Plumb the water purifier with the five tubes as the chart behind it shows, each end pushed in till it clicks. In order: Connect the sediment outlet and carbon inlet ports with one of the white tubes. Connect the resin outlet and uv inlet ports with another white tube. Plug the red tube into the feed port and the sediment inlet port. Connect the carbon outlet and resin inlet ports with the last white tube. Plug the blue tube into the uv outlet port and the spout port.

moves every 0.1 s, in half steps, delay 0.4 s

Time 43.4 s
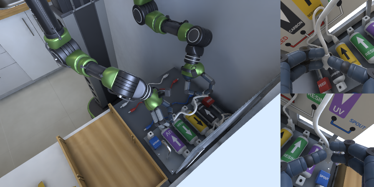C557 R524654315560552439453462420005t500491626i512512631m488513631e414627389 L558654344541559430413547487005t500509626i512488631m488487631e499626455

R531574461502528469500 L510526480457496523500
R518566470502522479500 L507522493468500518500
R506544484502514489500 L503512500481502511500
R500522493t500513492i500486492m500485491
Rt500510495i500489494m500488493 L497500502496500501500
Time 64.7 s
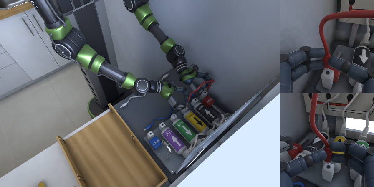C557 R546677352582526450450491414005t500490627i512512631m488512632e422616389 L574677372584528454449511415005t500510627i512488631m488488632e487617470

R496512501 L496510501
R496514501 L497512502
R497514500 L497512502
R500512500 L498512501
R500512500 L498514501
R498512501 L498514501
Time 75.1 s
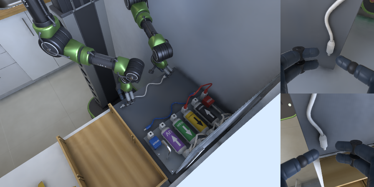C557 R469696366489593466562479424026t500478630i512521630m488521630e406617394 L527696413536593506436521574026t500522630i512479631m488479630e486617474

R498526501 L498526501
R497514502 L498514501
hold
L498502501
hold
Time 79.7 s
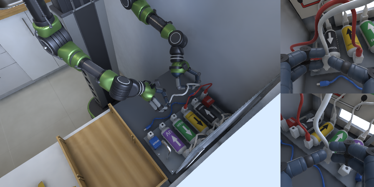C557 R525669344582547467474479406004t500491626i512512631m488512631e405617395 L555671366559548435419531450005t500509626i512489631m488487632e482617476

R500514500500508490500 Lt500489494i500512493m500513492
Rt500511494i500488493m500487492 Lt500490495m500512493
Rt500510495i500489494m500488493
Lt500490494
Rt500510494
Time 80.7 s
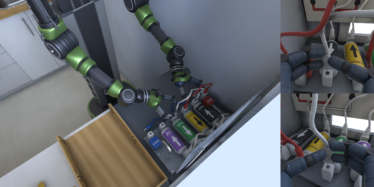C557 R532677340584526453453492412005t500490627i512512631m488512632e413617390 L560677362566528431426509433005t500510626i512489631m488487632e488617470

R498512501 L498512501
R500512500 L498514501
R500514500 L498512501
R498514501 L498514501
R497514502 L498514501
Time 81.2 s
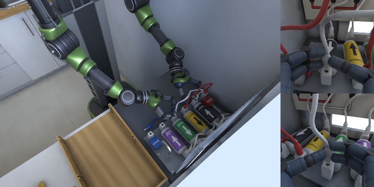C557 R531679341585524452453491412005t500490627i512512631m488513632e414617390 L560680361566527430426508433005t500510626i512489631m488487632e488617469

R497516502t500512492i500487492m500486491 L497516502t500488492i500513492m500514491
R497518502t500514491i500486491m500485491 L497518502t500486491i500514491m500515491
R497520502t500515489i500484490m500484489 L498518501t500485489i500516490m500516489
R497522502 L497522502
R496524501 L498524504t500485490
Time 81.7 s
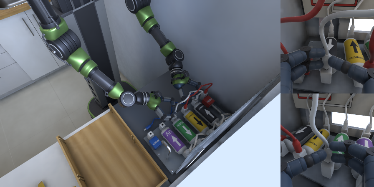C557 R532682341585523452453491412005t500490626i512512631m488513632e416617388 L560682361566526430426508434005t500510626i512488631m488487632e490617467

R496528501t500515490 L498528504
R496530501 L498530504
R494528502 L496528505
R492534503 L496532505
R503502498501500502500 L500502500501500502500
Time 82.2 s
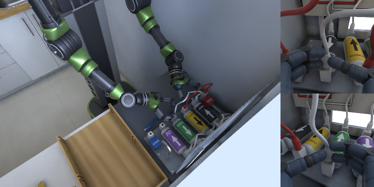C557 R531684341585523452453490412004t500491626i512512631m488513632e418617387 L559684362566526429426509434005t500509626i512489631m488487632e491617466

R503502498501500502500
hold
R502502499
L500502500
hold
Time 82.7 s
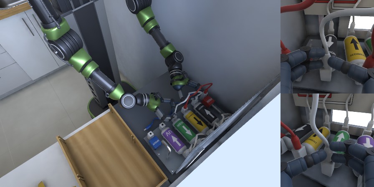C557 R532684341585523453454491412005t500491626i512512631m488513632e419617387 L559684361566526429426508434005t500509626i512488631m488487632e491617465

R500502500t500512494i500487494m500486493 L500502503t500488494i500513494m500514493
Rt500497507i500502505m500501504 L498502504502500499500t500503507i500498505m500499504
R498502501t500475516i500521512m500520511 L496500505t500525516i500479512m500481511
R498502501498500501500t500466517i500529513m500529513 Lt500534516i500471512m500472512
R500500500498498501500t500467512i500527509m500528509 L498500501502500499500t500533511i500472508m500473509
R494498502500498503500t500483504m500516504 L495498503503500498500t500517504i500484503
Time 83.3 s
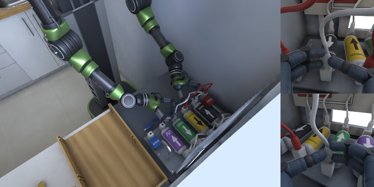C557 R532684341585523453454491412005t500491626i512512631m488513632e418617387 L559684362566526429426508434005t500509627i512488632m488487632e491617466

R483494510499494506500m500506501 L487494512509502496500t500506501
R470490517497490512500i500502500 L477490524517506493500
R455484523494484522500 L467486533528512487500
R441482525492480533500t500501500 L464484543542518483500
R432482522491476543500 L467484546552522480500
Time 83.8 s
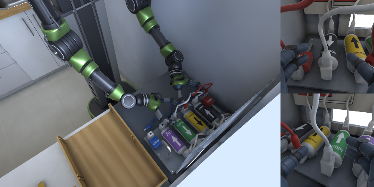C557 R532684341585524453454490412069t500456644i512542645m488542645e418617387 L559684362566527430426510434069t500544644i512458645m488458645e490617467

R429484514489476550500 L474486546559526480500
R430488506488476553500 L484490543562526480500
R434492501488478555500 L494494539563528482500
R438494495486480557500 L500496537564530483500
R443498492486480559500 L504498536563532485500
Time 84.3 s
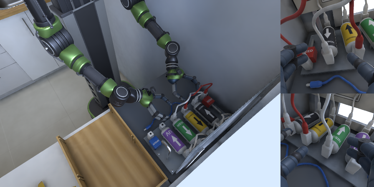C557 R521681346584540464471478407070t500456644i512543645m488543646e407617394 L552682370561538431421534449071t500545644i512457645m488457645e482617476

R449500490486480559500 L506498535564532486500
R453504489486480559500 L508502531563534489500
R457508489488482558500 L508504529563534492500
R463512490488482558500 L509508526563536495500
R470516489489482560500 L508512521565534498500
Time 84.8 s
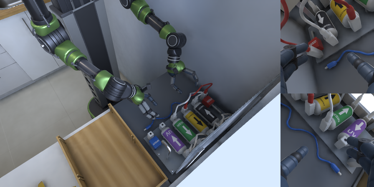C557 R507681346567568471499462407070t500456644i512543645m488543646e402617398 L551681378553561441420560490071t500545644i512457645m488457645e481617478

R476520490490482561500 L508516519564534501500
R483526490493482562500 L507520513567532504500
R490528490497482561500 L507526507567530508500
R497532490501484563500 L507532500567526511500
R502534489505486563500 L508538494566524517500
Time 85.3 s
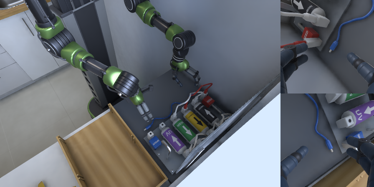C557 R498684343537588471528460413070t500456644i512543645m488543646e409617392 L553683384545581461427558537071t500545644i512457645m488457645e488617469

R506532491506486557500 L506536491562520517500
R507526493507488547500 L505530489552514517500
R507518495506492533500 L501520492537510513500
R503508500504496519500
hold
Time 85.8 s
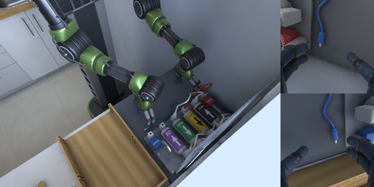C557 R495691340497596473553478418070t500456644i512543645m488543646e429614382 L555690386534594497436526573071t500545644i512457645m488457645e501614449

hold
hold
hold
R503510493 L503510493
R504520492503500500500 L505522489
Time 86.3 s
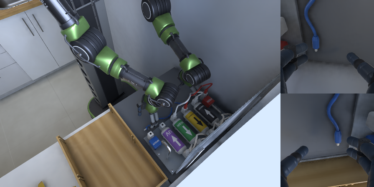C557 R496694340480595475560492421070t500456644i512543645m488543646e446608375 L555694385528595514440506579071t500545644i512457645m488457645e510606432

R504528492 L505530489
R502528496503500500500 L502530496
R499524498 L500524500500500500500
R497518502 L497518502
R490510514 L488512511
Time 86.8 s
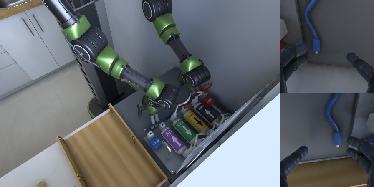C557 R497697339479595476560493420070t500456644i512543645m488543646e449605373 L556697384527595514439505579071t500545644i512457645m488457645e512604428

R480506527 L479506525
R471502538t500499500 L471502538
R466502542 L467500543
R473502531t500497500 L474500533
Rt500497500
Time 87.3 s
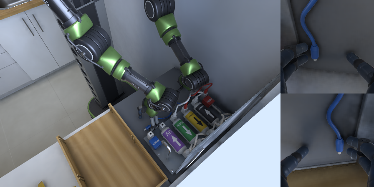C557 R496701339479595477560494420069t500457644i512543645m488543646e451604372 L555701384528595514439506579070t500544644i512457645m488457645e513602426

Rt500497500
hold
hold
hold
R500500500t500508490i500492489m500492489 L502500499499498498500t500491489i500509489m500508489
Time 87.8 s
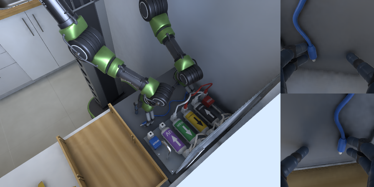C557 R492701345479595477560494420069t500457644i512543645m488543646e444609377 L551701390527595514439505579070t500544644i512457645m488457645e508608435

R502500496497502500500t500512486i500488485m500488485 L504498495499496498500t500487486i500512486m500512486
R504498492497504500500t500512487i500489487m500489487 L507498493t500488487i500511487m500511487
R506496491497506500500t500511493i500490494m500490494 L506496491499496498500t500490494i500510494m500510494
R506496491499506498500t500510497i500490498m500490498 L506496491499496498500t500490498i500510498m500510498
R507498493499506498500t500506499i500494499m500494499 L506496491499494498500t500494499i500505499m500506499
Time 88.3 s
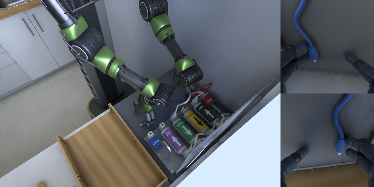C557 R492701345479595477560494420060t500460640i512538640m488537641e444609377 L551701390527595515439505579060t500539639i512463640m488463640e508608435

R507498493t500505500i500494500m500494500 L505498494499494498500t500494500i500505500m500506500
R507500493499504498500t500502499i500498499m500498499 L507500493t500497498i500502499m500502499
R506502491499504498500t500509496i500493498m500493498 L507502493497496500500t500491496i500507498m500506498
R506504491499506498500t500503499i500498499m500498499 L506504491497494500500t500497499i500502499m500502499
R506506491t500507497i500494498m500494498 L506506491t500494497i500505498m500505498
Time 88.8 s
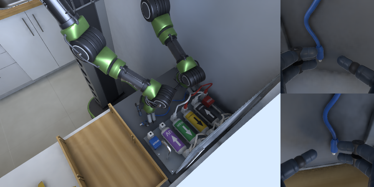C557 R493701343479595477557493418031t500475629i512524631m488523631e445608375 L553701388528595515436506577031t500525630i512476631m488477631e509607432

R507508493497504500500t500497502i500502501m500502501 L506508491499494498500t500503502i500499501m500499501
R505510494497504500500t500497502 L504510492
R504512495499504498500 L504514495499496498500
R504512495499504498500 L504512495t500502501
R502510496 L502510499
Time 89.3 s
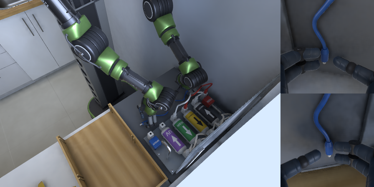C557 R495702341479595477554492416018t500482627i512518629m488518629e448606373 L554702386528595515434507574019t500517627i512482629m488482629e512605429

R502506499 L502504499
hold
Lt500501501
Rt500499501
hold
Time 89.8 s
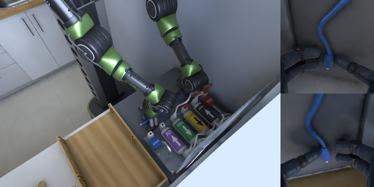C557 R496704339478595476552491415025t500479629i512521630m488521630e453603371 L556704384528595515432508573024t500521629i512480630m488480630e515600424

Lt500502502
Rt500504501i500495500m500495500 Lt500496501i500504500m500505500
hold
Rt500504501m500495500 Li500505500
Rt500504501i500495500m500495500 Lt500496500i500505500m500505500
Rt500504501i500495500m500495500 L498500501t500496501
Rt500504500m500495500 Lt500496501i500504501m500505501
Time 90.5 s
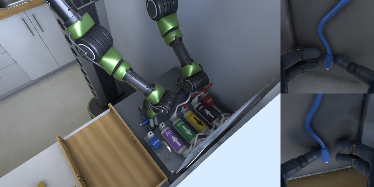C557 R497704339478595477552491415024t500479629i512520630m488520630e454602370 L555704384528595516432508573023t500521629i512481630m488481630e516600423

Ri500495500m500498500 Lt500498501i500504501m500502500
Rt500499501m500501500 Lt500502501i500504501m500499500
Rt500503498i500498499m500497498 Lt500499500i500501500m500502499
Rt500511493i500494496m500491495 L498502504500498500500t500492495i500505497m500507496
Rt500517488i500489493m500486492 Lt500485490i500510494m500513493
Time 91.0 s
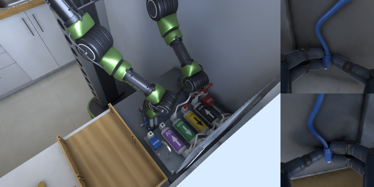C557 R497705339478595476552491415009t500486629i512512630m488513631e454602370 L556705384528595515432508573010t500514629i512487630m488487631e515600423

Rt500518487i500487492m500484491 Lt500481485i500514491m500516490
Rt500516489 Lt500483487
Lt500484489i500514492
Ri500486492
hold
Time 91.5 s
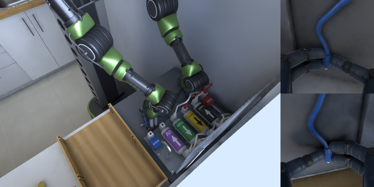C557 R497705339479595476552491415006t500489627i512511630m488513631e453602370 L556705384528595515431508572007t500512628i512489630m488487631e516600423

hold
R497488502497504490500 L498488504490498500500
R495474503494508482500 L499474506480494500500
R494454502492514469500t500513492i500487493m500486491 L495454506466488500500t500487492i500513493m500515491
R491436501490520458500m500485490 L490436503454484501500t500486491
R490424497488526449500t500514491i500486492m500484490 L479422495447480501500i500514492m500516490
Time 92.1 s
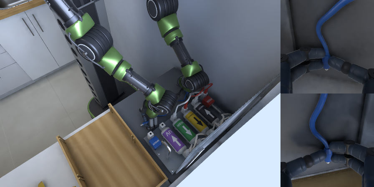C557 R497705339479595476552490415005t500490626i512511630m488513631e453602370 L556705384528595515431509572005t500510626i512489630m488487631e516600423

R490418490489530444500 L469414481442480505500t500485491
R490414483490532441500 L458412466441480508500
R492414479492532441500 L448414451441480508500
R490414475492534441500 L438418441443480509500
R490416473495534442500 L431424434444480511500
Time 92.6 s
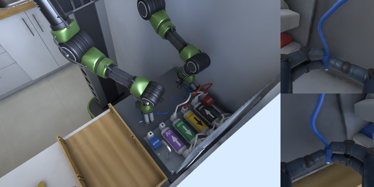C557 R496694339501596472535473410005t500490626i512512630m488512631e432613380 L554694383527596490424527559005t500510626i512489630m488487631e505612444

R489420474495534442500 L427432429444482511500
R489426471495534442500 L425440423444482511500
R489434471495534442500 L425450419444480511500
R491440470495536442500 L424458414444480511500
R491446470494536443500 L424470412443480514500
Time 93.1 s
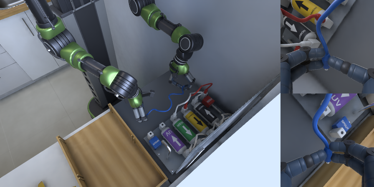C557 R495676334533587463498461408005t500490626i512512630m488512631e410617392 L542676371525586455415541532005t500509626i512488630m488487631e495617460

R491454470494538443500 L428482409442480515500
R492464471492538444500 L433496410442478515500
R493478470492540444500 L441512414442478515500
R497494472489540447500 L454526422446476517500
R502514472487540450500 L470542431450478519500
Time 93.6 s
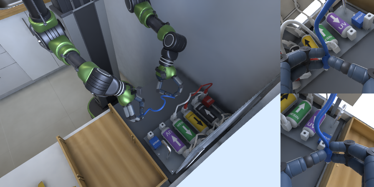C557 R494661327555564447455469416005t500490626i512512630m488512631e397616405 L524666350528562426408540499005t500509626i512488631m488487631e488617469

R506528474486540456500 L485552442456478521500
R508540477487536465500 L501556457466480522500
R509544481488530477500 L512550472477484519500
R505532489 L512534486487490512500
Rt500511493i500488493m500487492 Lt500487492i500514492m500515491
